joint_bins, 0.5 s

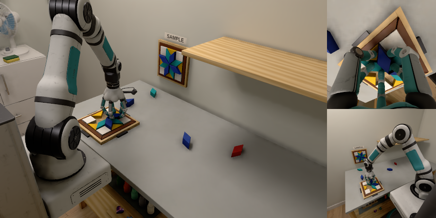R joints -34 28 111 0 41 -142, 471 279 50, 0 -1 -100, -100 6 0, 48, tips 0 -32 146, 33 -11 146, 20 27 147, -19 25 146, -25 -8 146. Torso joints 622. Base. Camera -145 -577 722, 64 56 -52, 68 -74 4

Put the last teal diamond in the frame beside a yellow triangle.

128 119 127 128 138 128 86 128 125 128 129 128 128 128 128 128 127 130 128 126 127 128 128 128 128 128
